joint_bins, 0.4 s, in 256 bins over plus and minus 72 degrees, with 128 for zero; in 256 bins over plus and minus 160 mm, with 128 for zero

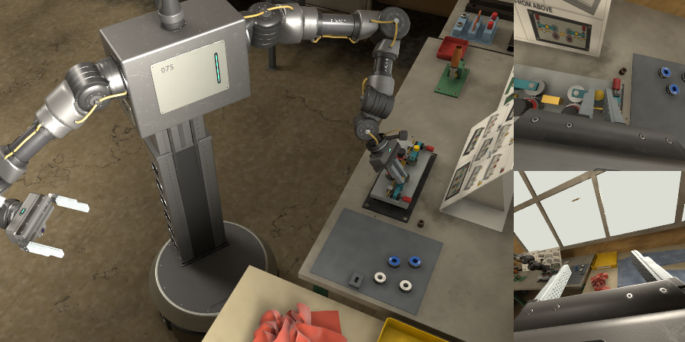R joints -8 58 48 118 -59 27 -104, 453 -440 463, 70 71 -7, 71 -70 -5, 110. L joints 72 71 -112 115 -33 -57 -35, 472 505 101, 55 33 -77, 52 -86 0, 17. Torso joints 883. Camera 1327 -417 1435, -61 30 -73, 49 87 -5

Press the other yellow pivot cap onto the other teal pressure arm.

128 128 128 128 128 128 128 255 125 127 127 125 134 128 124 0 128
